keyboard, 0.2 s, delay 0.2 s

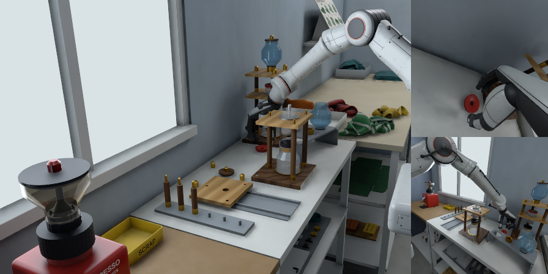R 217 543 1581, 9 99 6, -55 0 83, 76, tips 21 18 177, 34 115 178, 9 115 178, -14 57 94, -31 56 84. Base. Camera 593, -1 31 95, 100 5 0

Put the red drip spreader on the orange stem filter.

> f10 w1 x15 thumb 0 3 0 index 0 -5 0 middle 0 -4 0
